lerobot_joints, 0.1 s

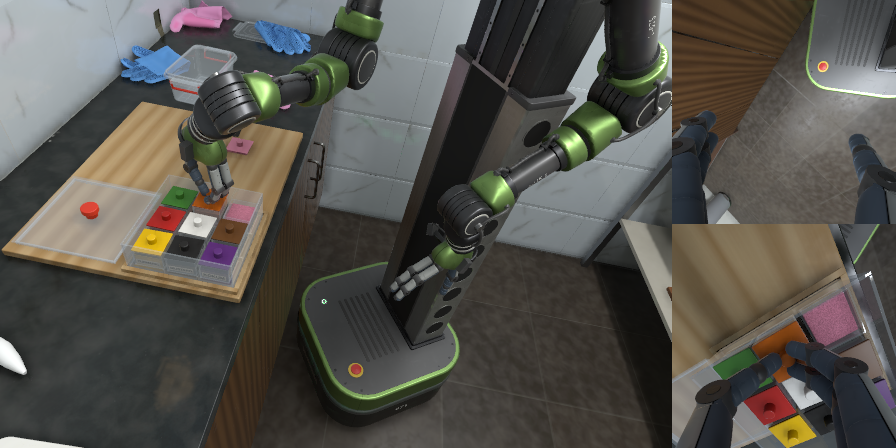R joints -33 14 89 -41 -100 -98, 512 -24 950, 0 0 -100, -54 84 0, 3, tips 0 -11 145, 12 10 146, -12 10 146. L joints 2 -50 111 -1 -80 -2, 121 222 787, 38 0 -93, -93 0 -38, 126, tips 0 75 145, 12 -74 147, -12 -74 147. Torso joints 745. Base. Camera 597 633 1537, -35 -61 -71, -91 39 12
{"right_j1.pos": -33.1, "right_j2.pos": 14.1, "right_j3.pos": 89.0, "right_j4.pos": -40.9, "right_j5.pos": -100.4, "right_j6.pos": -98.0, "right_grip.pos": 3, "right_thumb_x.pos": 0.0, "right_thumb_y.pos": -10.6, "right_thumb_z.pos": 144.5, "right_index_x.pos": 11.5, "right_index_y.pos": 10.4, "right_index_z.pos": 146.3, "right_middle_x.pos": -11.5, "right_middle_y.pos": 9.6, "right_middle_z.pos": 146.2, "left_j1.pos": 2.2, "left_j2.pos": -49.6, "left_j3.pos": 111.4, "left_j4.pos": -0.7, "left_j5.pos": -79.7, "left_j6.pos": -1.9, "left_grip.pos": 100, "left_thumb_x.pos": 0.0, "left_thumb_y.pos": 75.2, "left_thumb_z.pos": 145.4, "left_index_x.pos": 11.5, "left_index_y.pos": -74.1, "left_index_z.pos": 146.5, "left_middle_x.pos": -11.5, "left_middle_y.pos": -74.1, "left_middle_z.pos": 146.5, "t1.pos": 745.5, "forward.pos": 0.0, "left.pos": 0.0, "turn_left.pos": 0.0}

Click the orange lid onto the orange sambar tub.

{"right_j1.pos": -33.1, "right_j2.pos": 14.0, "right_j3.pos": 88.8, "right_j4.pos": -40.9, "right_j5.pos": -100.1, "right_j6.pos": -97.8, "right_grip.pos": 0, "right_thumb_x.pos": 0.0, "right_thumb_y.pos": 0.8, "right_thumb_z.pos": 139.7, "right_index_x.pos": 11.5, "right_index_y.pos": 0.5, "right_index_z.pos": 142.3, "right_middle_x.pos": -11.5, "right_middle_y.pos": -0.2, "right_middle_z.pos": 142.2, "left_j1.pos": 2.2, "left_j2.pos": -49.6, "left_j3.pos": 111.4, "left_j4.pos": -0.7, "left_j5.pos": -79.6, "left_j6.pos": -1.9, "left_grip.pos": 100, "left_thumb_x.pos": 0.0, "left_thumb_y.pos": 75.2, "left_thumb_z.pos": 145.4, "left_index_x.pos": 11.5, "left_index_y.pos": -74.1, "left_index_z.pos": 146.5, "left_middle_x.pos": -11.5, "left_middle_y.pos": -74.1, "left_middle_z.pos": 146.5, "t1.pos": 745.5, "forward.pos": -0.1, "left.pos": 0.0, "turn_left.pos": 0.0}
